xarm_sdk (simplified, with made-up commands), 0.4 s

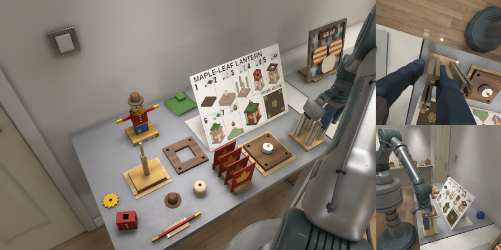R 289 -586 105, 0 0 -100, 12 99 0, 31. Base. Camera 39 240 852, 54 -41 -73, -61 -79 -1
arm.set_servo_cartesian([288.9, -585.7, 104.5, -179.8, 0.0, 173.3])
arm.set_gripper_position(291)
base.move(0.0, 0.0, 0.0)

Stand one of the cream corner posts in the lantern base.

arm.set_servo_cartesian([289.2, -585.4, 104.4, -179.8, 0.0, 173.3])
arm.set_gripper_position(111)
base.move(0.1, 0.2, 0.0)
